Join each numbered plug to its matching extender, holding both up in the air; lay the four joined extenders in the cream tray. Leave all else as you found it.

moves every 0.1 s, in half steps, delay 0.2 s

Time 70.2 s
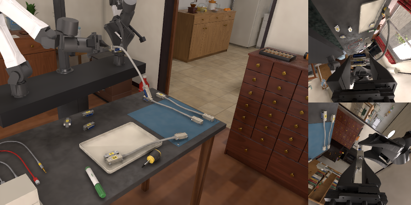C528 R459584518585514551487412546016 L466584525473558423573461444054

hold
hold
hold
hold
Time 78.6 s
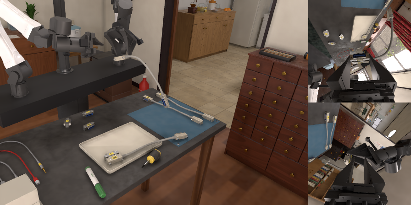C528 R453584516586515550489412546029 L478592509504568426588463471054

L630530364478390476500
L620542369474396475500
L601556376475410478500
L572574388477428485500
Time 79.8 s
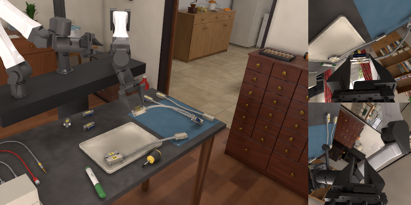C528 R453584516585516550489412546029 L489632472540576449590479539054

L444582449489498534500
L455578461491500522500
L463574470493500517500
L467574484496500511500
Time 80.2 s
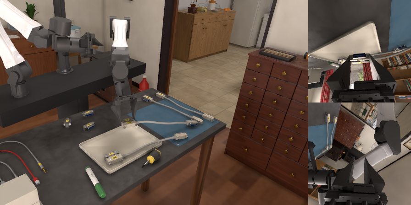C528 R453584516585516550489412546029 L482645468526582449591497541054

L471568493499500510500
L475562501502502507500
L477556506
L479548506503502505500
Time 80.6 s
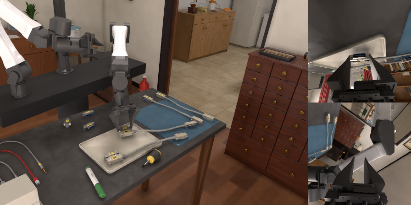C528 R453584516585516550489412546029 L480652468523583450591500542054

hold
hold
L479538508505502506500
hold
hold
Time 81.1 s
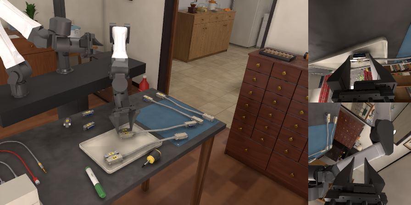C528 R453584516585516550489412546029 L480654468523583449591500542054

L479540508505502506512
hold
L479538508
L479510506503502505500
L479472506501502504500
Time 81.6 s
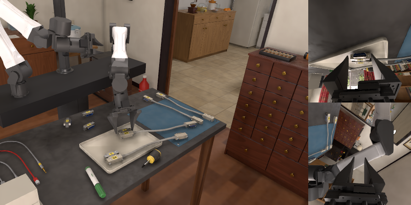C528 R453584516585516550489412546029 L480654468523583449591500541066

L478448510
L478430518501500504500
L497410530499496502500
L524388539497488497500
L553382546495482496500
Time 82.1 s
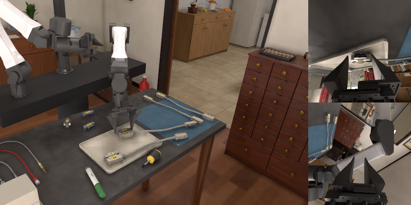C528 R453584516585516550489412546029 L479652469522584451591500541066

L580390552495476496500
R498512499497502503500 L602408563499472498500
R512512495496506505500 L619426574502468499500
R530526497495516515500 L622438586504466499500
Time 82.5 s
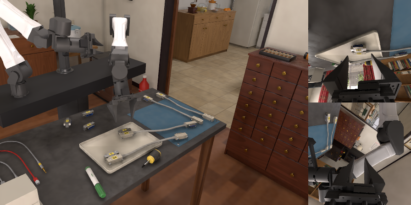C528 R453584516585516550489412546029 L483639473525583449590501544066

R550550501498526529500 L612442591506468500500
R573582514492534546500 L604440590506468500500
R590612528488538559495 L599434587504470499500
R598632536479540567500 L604420578499470498500
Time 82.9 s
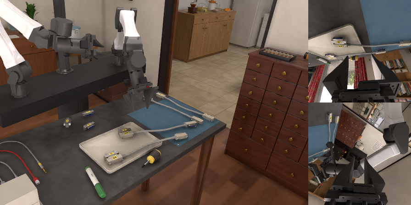C528 R456588516586521546496412547029 L500632483532583455582500557066

R601648539470540570500 L609408573495468496500
R596656540460538569500 L615406575495470496500
R593656539452534567500 L616412579497472495500
R585652537445530563500 L609438580502474499500
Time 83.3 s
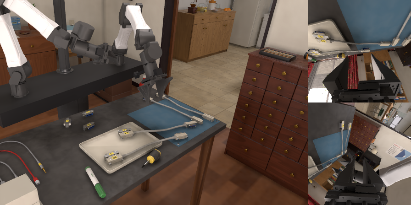C528 R469603525581547534524419553024 L515624492537583459575500567066

R577650534439526561500 L602468575507476504500
R572652532435520555500 L599480574508478507500
R568654531432512550500 L600482575506478508500
R566650529438506544500 L602486577506476508500
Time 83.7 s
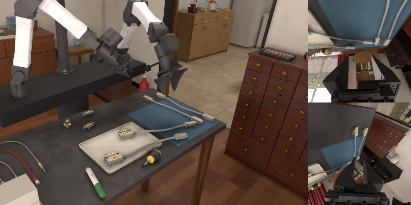C528 R483619533571569517545437563024 L528620502542584465566499575066

R568642525448502534500 L603494582508476509500
R560622508463502524500 L597498580508478509500
R550598486476502516500 L587498571506480506500
R535572475484504510500 L570498553505486506500
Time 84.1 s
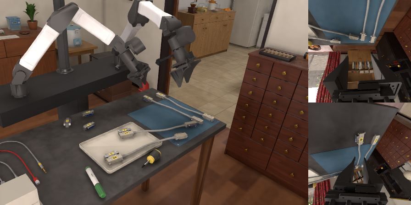C528 R500639543558581496556464574024 L546613513546584470554500584066

R524548476 L551500532503492503500
L531506516
R510518480493502502500 L515512507503500503500
hold
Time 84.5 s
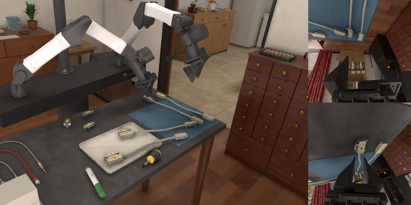C528 R505648543554583491558470575024 L557611520549583475546500589066

hold
R513520485496500501500
R523526486497500497500
R530538490499500498500
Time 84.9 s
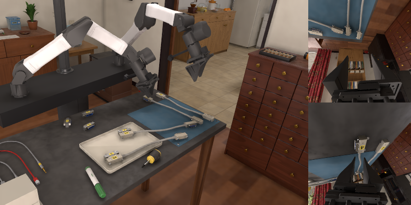C528 R506649542555583490559470575024 L559610520550583475545500589066

R533550495502498499500
R534556498
R529554501
R525544501
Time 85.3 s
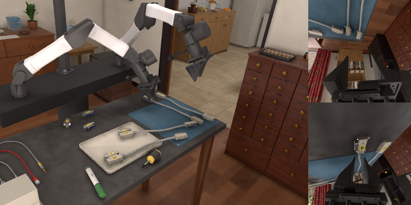C528 R509652541555583490559470575024 L559610520550583475545500589066

R520532502501496498476
R518522501
hold
hold
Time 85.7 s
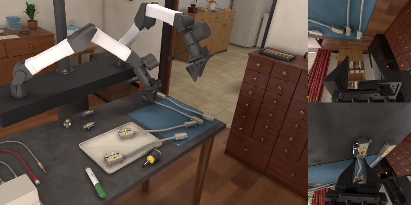C528 R512655542555583491559469575010 L559610520550583475545500589066

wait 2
R515470500502498494500
R520422504505498489500
R520390502510496482500
R513364498515494477500 L499512498501502504500
R495332482522492469500 L496484480488502498500
R475314465528490463500 L485454462471502491500
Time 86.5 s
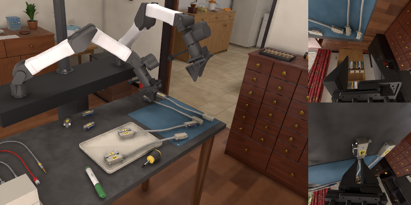C528 R512654542556583491558468575009 L559610520550583475545500589066

R449314447532488457500 L459438450455504490500
R428322434530486457500 L423424449440504492500
R417334424528484456500 L376406454426506496500
R407346421526480456500 L340394457416510499468
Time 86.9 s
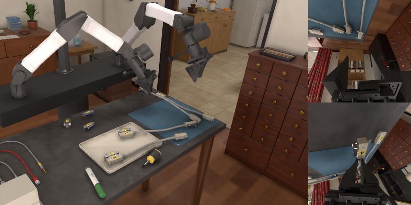C528 R503636535562578499554457572009 L556611519549582471546504589066

R399354419522478455500 L314402464414514507500
R394360417518478453500 L303418473416516514500
R394366417515478450500 L304438478420518522500
R393372419511478451500 L303454481424520529500
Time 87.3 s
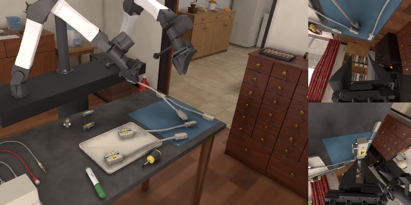C528 R488622523570571508547445569009 L537604519546574451548526584036

R404388425508482454500 L300458485427522534500
R422406434504486459500 L297452486428524537500
R448430453500490466500 L295442487430526537500
R470452470499494475500 L292438489431528540500
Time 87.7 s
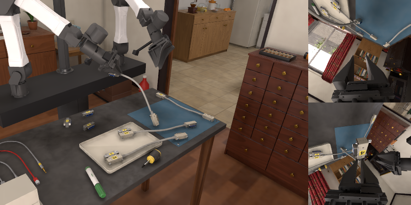C528 R469606506581557515534434567009 L506600520532559426549557566034

L295442492435530541500
L305452495439532542500
R506476502 L332478488453526538500
L365494475465520531500
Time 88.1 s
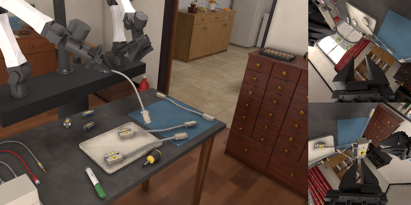C528 R463602501584552516530431566009 L476596521512540409546579541034

L411494456475514521500
L452488439482506511500
L481490446489500507500
L494490458493498502500
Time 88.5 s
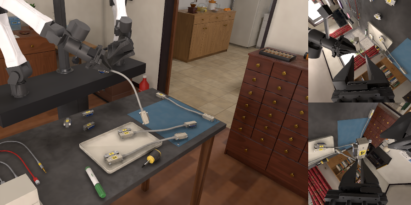C528 R463602501584552516530431566009 L455597519495529404539589524034

L499476468491498501500
hold
hold
hold
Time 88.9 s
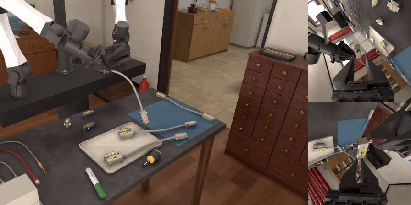C528 R463602501584552517529431566009 L454600515494530405537589525034

hold
L499480477493498502500
L499480470493496502500
L498482458493496504500
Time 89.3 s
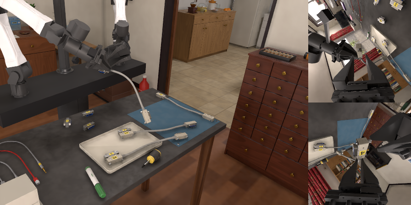C528 R463602501584552517529431566009 L454599515494528404537590524034

L496482451
L495484448493498504500
L496486451
L496488457495498503500
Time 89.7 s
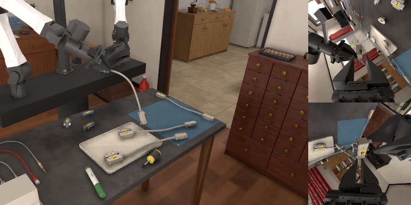C528 R463602501584552517529431566010 L454600511494529404536590525034

L496488465
hold
L496482478
hold
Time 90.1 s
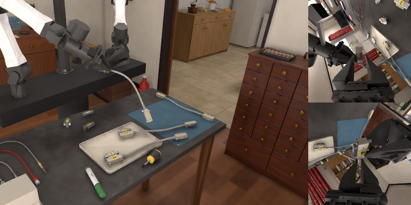C528 R463602501584552517529431566010 L454601508494529405536590526034

L497480482493500502466
hold
hold
hold
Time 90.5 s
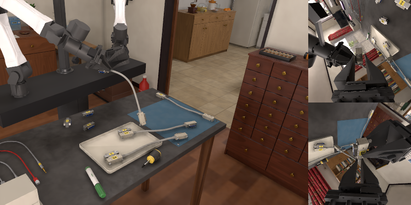C528 R463602501584552517529431566010 L453602507494530405535590526019

hold
hold
hold
hold
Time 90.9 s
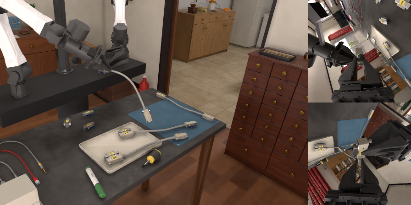C528 R463602501584552517529431566010 L453602507494530405535590526016

hold
R508476500496496486513 L498472480490500499500
R504478499 L498466479485500500500
R489496501499496498500 L498464479
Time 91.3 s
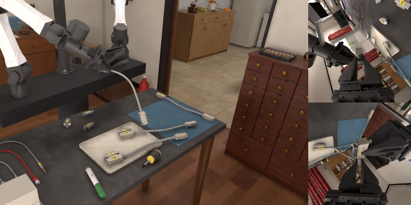C528 R463602501584552517529431566010 L453602507494530405535590526016

R468520503501496511500 L498460479
R443528501500494519500
R419530498495490524500
R397524487481482528500
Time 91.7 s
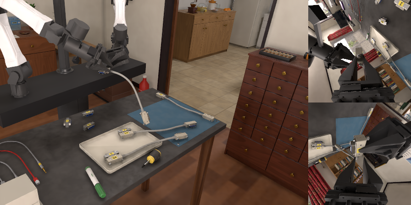C528 R463600501585550516528431567023 L453602507494530405535590526016

R384520475466472529500
R374544453445462542500
R366574432427452555540 L498458480484500497500
R367592422421442561540 L488456490487508488500
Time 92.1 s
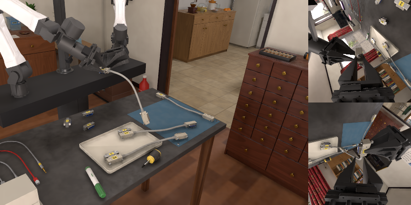C528 R453602498580558516530438573023 L453602507494530405535590526016

R368600418417432565540 L477448501492516477500
R366618419424422569523 L463430512493526462500
R366630425434414572500 L450402518490534451500
R371632431447412572500 L445372517480538448500
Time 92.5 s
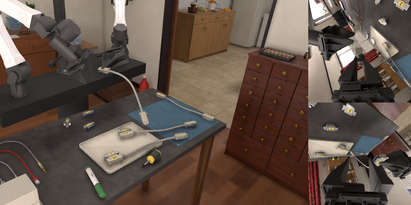C528 R438613490561579510523471593069 L453603507493532405537589527016

R380634436456414568500 L444360512473536450500
R401634447467426559500 L452378506474528463500
R436624455475442540500 L464404502477520474500
R467604471484460524500 L475434499
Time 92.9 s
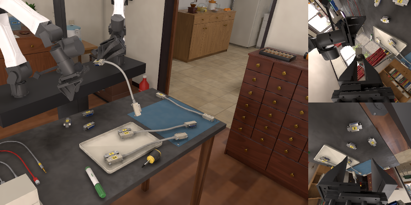C528 R423630482531595506494496600069 L446590510486529405556581517016

R492584485491474510500
R502556494493484502500
R504536499496490501500 L492452493
R501520498
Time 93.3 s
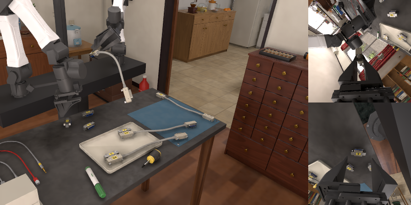C528 R415644480513599506477498597069 L443586510483528405562578512016

hold
hold
hold
hold
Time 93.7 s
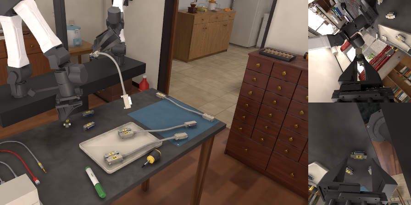C528 R416647480513599505474498597069 L443587511483529406562577513016

R503516497496500499500
R512526495497502497500
R516538496
R517548499497502497500
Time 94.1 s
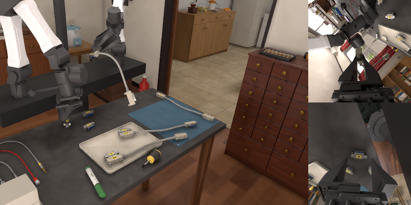C528 R416648480514599505474499597069 L443587511483529406562577513016

R512550502496502499500
R506548502
R499540502498502501500
R496530501497502503500
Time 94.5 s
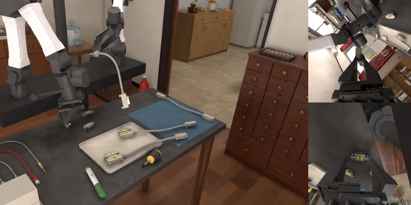C528 R418653480514599505474499597069 L443587511483529406562577513016

R494522500
R496514501
hold
R496508501499502502460
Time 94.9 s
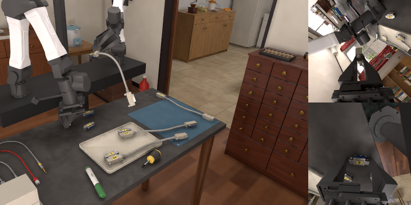C528 R418657480513599505474499597069 L443586511483529406562577513016

R493508502499502502460
R493508502499502502460
R493508502499502502490
R493508502499502504490
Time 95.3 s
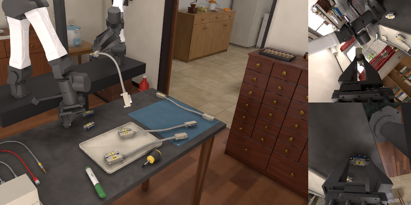C528 R418657480513599505474499597054 L443586511483529406562577513016

R493508502499502504490
hold
hold
hold
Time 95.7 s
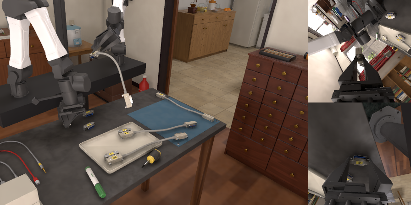C528 R418657480513599505474499597054 L443586511483529406562577513016

hold
hold
hold
hold
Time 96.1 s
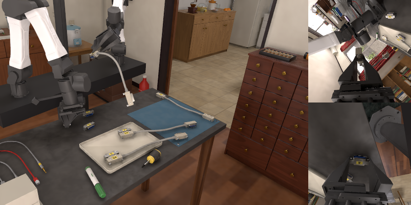C528 R418657480513599505474499597054 L443586511483529406562577513016

hold
hold
hold
R491488501 L492472477481500494500
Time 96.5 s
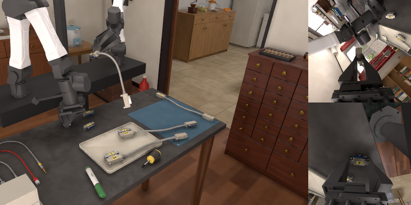C528 R418657480513599505474499597054 L443586511483529406562577513016

R493468504501500504500 L491498462480498492500
R498440514504492499500 L479524445
R508412523510480488500 L471548432483500493500
R521390527513466471500 L465542429487500496500
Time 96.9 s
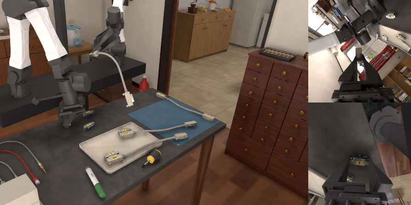C528 R417656480512599505474498597054 L442586510483528405563577511016

R525380533514454454500 L465516431485500500500
R531374537514444441500 L472486441
R536372540508438431500 L478460449479500502500
R535380544505434428500 L485442454
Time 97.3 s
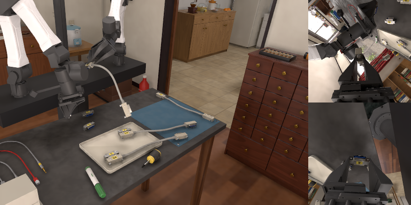C528 R421642482526596509464501593054 L438600503483532407564576514016

R530388545498436430500
R533398542493442433500
R540402540488452438500
R543406532487466448500
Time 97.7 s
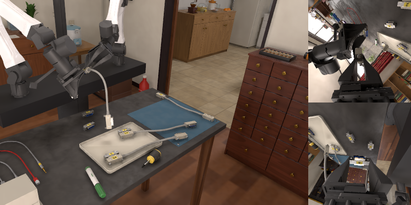C528 R428622486557580518445520581054 L436600500482531407564576513016

R546410527488480459500
R543428524
R537444522493492481500
R534452512
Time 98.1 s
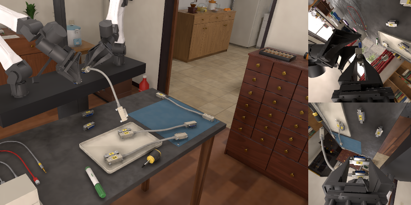C528 R432611490570568524440537571054 L436600500482530406564576512016

R528462504497500489500
R523472501
R520476498498502493500
hold
